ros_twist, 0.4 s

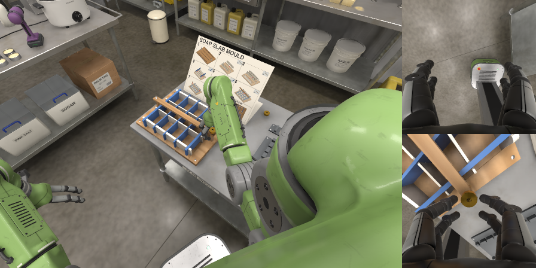R 458 -345 94, 0 0 -100, -29 -96 0, 39, tips 18 -28 147, 18 27 147, -18 27 147, -18 -27 146. L 477 268 128, 0 0 -100, 0 -100 0, 126, tips 18 74 147, 18 -74 147, -18 -74 147, -18 74 147. Base. Head -33 55. Camera 93 -40 770, 48 -31 -82, -55 -84 0

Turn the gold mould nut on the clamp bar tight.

right_twist: {linear: {x: 0.000, y: 0.000, z: -0.003}, angular: {x: 0.00, y: 0.00, z: 0.01}}
right_gripper: {position: 0.029}
right_thumb: {thumb_x: 0.000, thumb_y: 0.014, thumb_z: 0.000}
right_index: {index_x: 0.000, index_y: -0.014, index_z: 0.000}
right_middle: {middle_x: 0.000, middle_y: -0.012, middle_z: 0.000}
right_ring: {ring_x: 0.000, ring_y: 0.010, ring_z: 0.001}
left_twist: {linear: {x: 0.000, y: 0.000, z: 0.000}, angular: {x: 0.00, y: 0.00, z: 0.00}}
left_gripper: {position: 0.126}
left_thumb: {thumb_x: 0.000, thumb_y: 0.000, thumb_z: 0.000}
left_index: {index_x: 0.000, index_y: 0.000, index_z: 0.000}
left_middle: {middle_x: 0.000, middle_y: 0.000, middle_z: 0.000}
left_ring: {ring_x: 0.000, ring_y: 0.000, ring_z: 0.000}
cmd_vel: {linear: {x: 0.000, y: 0.000}, angular: {z: 0.000}}
head: {pan: 0.00, tilt: 0.00}
